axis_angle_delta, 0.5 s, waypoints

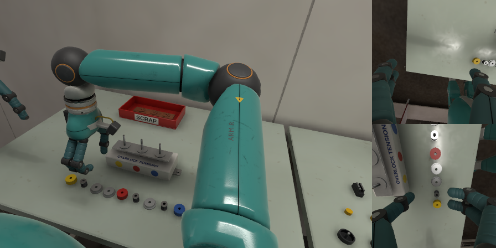R 394 55 98, 0 1 -100, -99 11 0, 57, tips 0 -44 144, 12 30 132, -12 30 132. L 430 318 180, 0 0 -100, 0 -100 0, 126, tips 0 75 145, 12 -74 147, -12 -74 147. Base. Camera 27 -204 482, 83 9 -55, 15 -99 6

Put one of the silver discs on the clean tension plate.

right position: -0.7 0.5 -6.6; rotation: 0.42 0.44 0.79 0.6; gripper: 3.6; thumb: 0.0 1.4 -1.1; index: 0.0 -0.4 -0.1; middle: 0.0 -0.5 -0.1
left position: 0.0 0.0 0.0
base: 0.0 0.0 0.0
